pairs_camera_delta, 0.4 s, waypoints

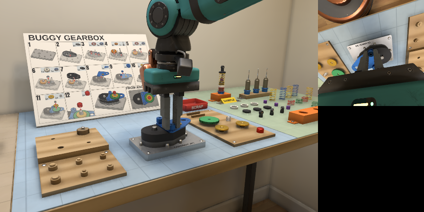R 27 38 551, 0 97 26, -90 11 -42, 16. Camera 1044, 0 -97 -26

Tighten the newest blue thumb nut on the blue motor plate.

position x=+1 y=-1 z=-1 rotation rx=+0.2 ry=+58.0 rz=+15.4 grip=-16
